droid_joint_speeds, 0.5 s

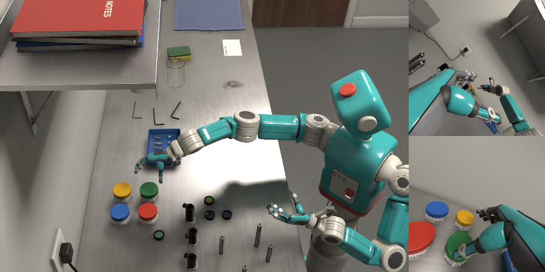R joints 104 52 -82 47 51 -54 74, 513 -415 95, 53 3 -85, 41 -89 22, 63, tips 10 -8 81, 14 69 82, 3 70 83, -8 70 80, -19 69 68. L joints 39 19 -37 118 57 -19 93, 349 -64 138, -16 -90 41, -98 17 0, 63, tips 10 8 81, 14 -69 82, 3 -70 83, -8 -70 80, -19 -69 68. Torso joints 288. Camera 1072 306 1114, -54 -49 -69, -68 73 1

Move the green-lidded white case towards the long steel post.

[-0.11, 0.03, 0.00, 0.04, -0.04, 0.08, 0.09, 0.00, 0.000, 0.000, 0.000, 0.000, 0.000, 0.000, 0.000, 0.000, 0.000, 0.000, 0.000, 0.000, 0.000, 0.000, 0.000, 0.00, 0.00, 0.00, 0.00, 0.00, 0.00, 0.00, 0.00, 0.000, 0.000, 0.000, 0.000, 0.000, 0.000, 0.000, 0.000, 0.000, 0.000, 0.000, 0.000, 0.000, 0.000, 0.000, 0.000]
